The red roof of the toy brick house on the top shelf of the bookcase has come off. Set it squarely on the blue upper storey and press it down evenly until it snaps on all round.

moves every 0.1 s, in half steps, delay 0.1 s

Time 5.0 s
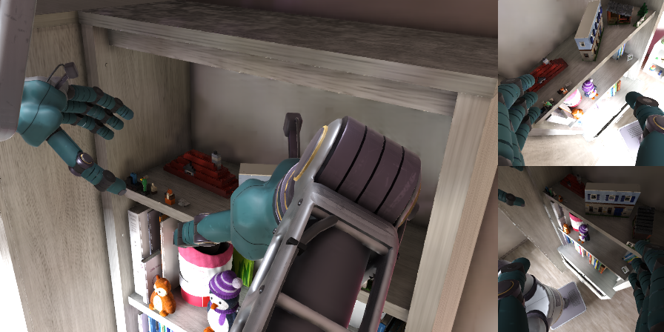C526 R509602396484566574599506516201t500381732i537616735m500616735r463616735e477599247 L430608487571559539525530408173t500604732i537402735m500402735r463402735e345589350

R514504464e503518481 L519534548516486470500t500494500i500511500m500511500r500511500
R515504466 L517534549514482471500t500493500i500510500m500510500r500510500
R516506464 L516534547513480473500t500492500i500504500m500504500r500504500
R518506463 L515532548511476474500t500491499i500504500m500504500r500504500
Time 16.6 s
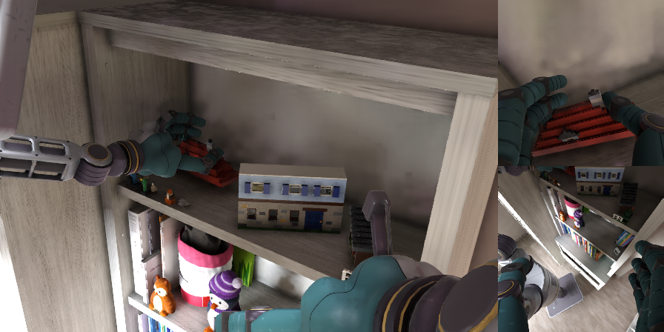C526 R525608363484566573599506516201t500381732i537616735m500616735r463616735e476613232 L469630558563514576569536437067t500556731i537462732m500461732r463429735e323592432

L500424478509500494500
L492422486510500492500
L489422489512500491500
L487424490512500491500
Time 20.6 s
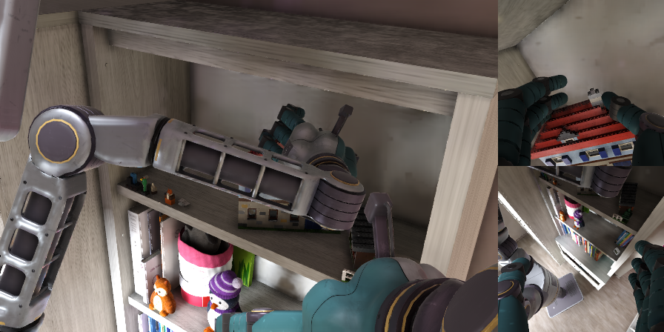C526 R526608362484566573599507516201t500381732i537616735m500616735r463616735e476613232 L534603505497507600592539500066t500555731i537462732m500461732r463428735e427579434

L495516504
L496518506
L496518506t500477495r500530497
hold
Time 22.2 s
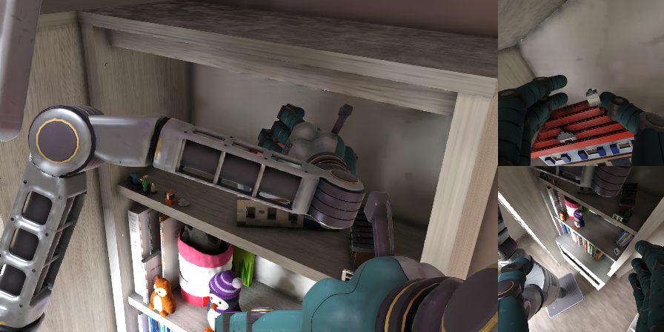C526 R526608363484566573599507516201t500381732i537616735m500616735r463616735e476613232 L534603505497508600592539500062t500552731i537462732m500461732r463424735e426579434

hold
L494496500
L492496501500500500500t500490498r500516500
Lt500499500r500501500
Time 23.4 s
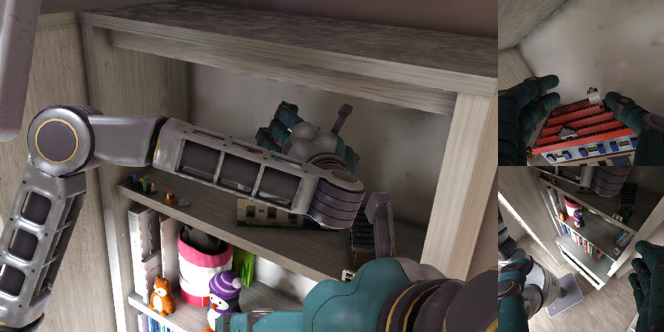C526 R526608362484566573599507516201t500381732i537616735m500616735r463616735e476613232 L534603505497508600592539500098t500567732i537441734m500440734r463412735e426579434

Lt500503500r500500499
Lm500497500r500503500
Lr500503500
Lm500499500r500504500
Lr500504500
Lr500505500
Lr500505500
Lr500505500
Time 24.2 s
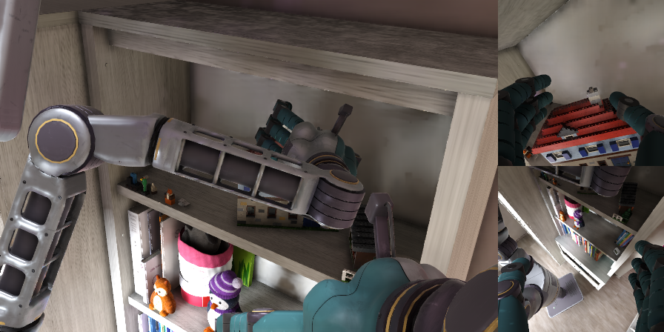C526 R526608362484566573599507516201t500381732i537616735m500616735r463616735e476613232 L534603505497508600592539500114t500573732i537430735m500430735r463416734e426579434

Lr500505500
Lr500504500
Lr500504500
Lr500505500
L492498501r500505500
Lr500505500
Lr500504500
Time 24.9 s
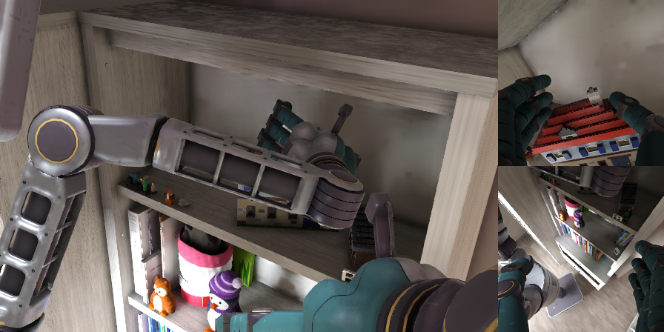C526 R526608362484566573599507516201t500381732i537616735m500616735r463616735e476613232 L534603505497508600592539500114t500573732i537430735m500430735r463424734e426579434

L492496501r500504500
hold
Lr500503500
L496498495t500506500i500494500m500494500r500496500
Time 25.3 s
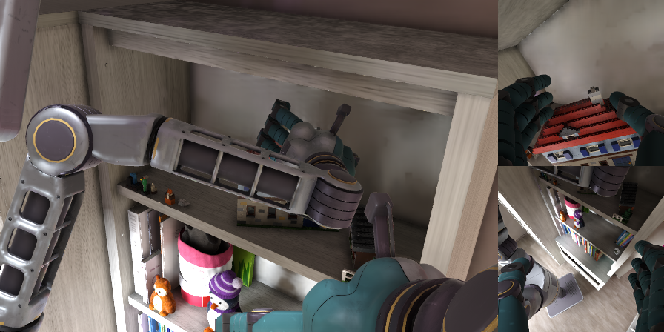C526 R526608362484566573599507516201t500381732i537616735m500616735r463616735e476613232 L533603505497508600592539500114t500573732i537430735m500430735r463427734e426579434

L496496484t500509500i500490500m500491500r500491500
L496494469i500492500m500492500
L497494454r500496500
L496496441r500501500
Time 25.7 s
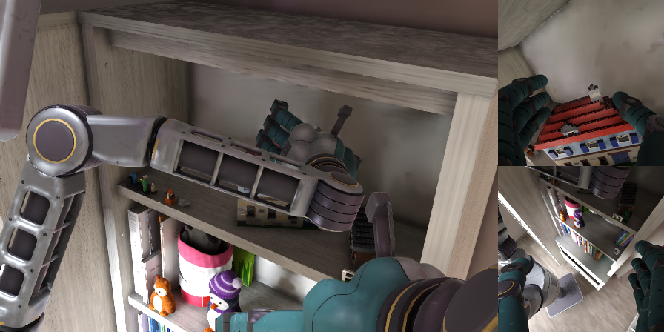C526 R526608363484566573599507516201t500381732i537616735m500616735r463616735e476613232 L534603502497508600592539500129t500580732i537422735m500423735r463420734e426579433

L493500434500500500500r500501500
L483504429500506500500
L470508424500512500500
L461508427497514499500
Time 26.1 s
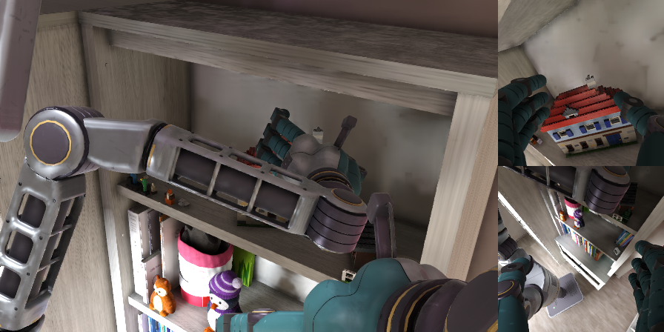C526 R526608362484566573599507516201t500381732i537616735m500616735r463616735e476613232 L533604485501507600592539496132t500581732i537421735m500421735r463420734e423576429

L460506436497514499500
L468506450498512501500
L478504466498508501500
L488502481
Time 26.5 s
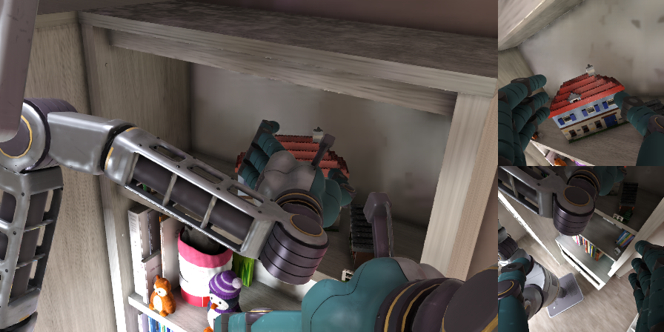C526 R525608362484566573598507516201t500381732i537616735m500616735r463616735e476613232 L527605473512506599591539487132t500581732i537421735m500421735r463420734e415574428

hold
L498500501498498501500
hold
L492496501
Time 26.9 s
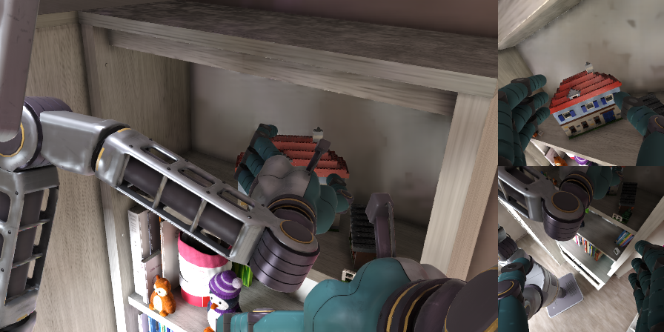C526 R526608362484566573599507516201t500381732i537616735m500616735r463616735e476613233 L526606471513507599591539485132t500581732i537421735m500421735r463420734e414574427

hold
L492496501
L493496503
L493498503
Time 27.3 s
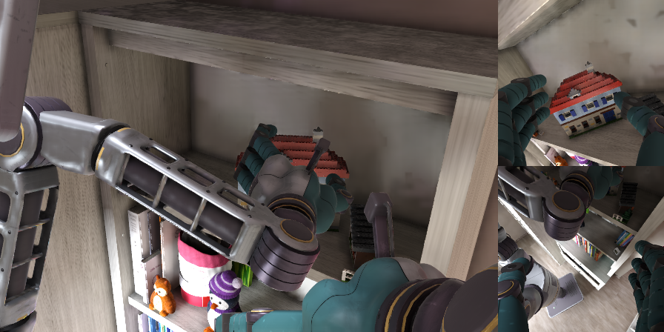C526 R525608362484566573599506516201t500381732i537616735m500616735r463616735e476613232 L526606470513508599591539485132t500581732i537421735m500421735r463420734e414574427

hold
hold
hold
hold
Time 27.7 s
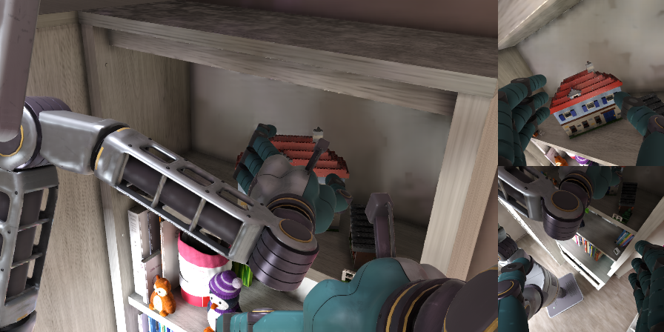C526 R526608362484566573599507516201t500381732i537616735m500616735r463616735e476613232 L526606471513508599591539485132t500581732i537421735m500421735r463420734e413574427

hold
hold
hold
hold
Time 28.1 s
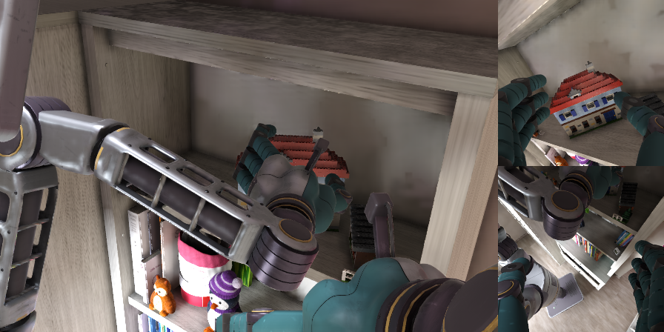C526 R526608362484566573599507516201t500381732i537616735m500616735r463616735e476613232 L525606471513508599591539485132t500581732i537421735m500421735r463420734e413574427

hold
hold
hold
hold
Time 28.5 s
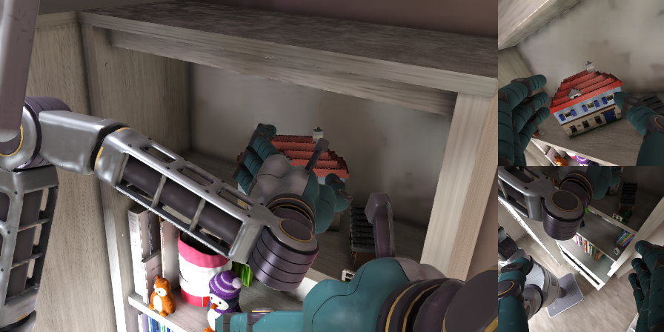C526 R526608362484566573599507516201t500381732i537616735m500616735r463616735e476613232 L525606471513508599591539485132t500581732i537421735m500421735r463420734e413574427

done
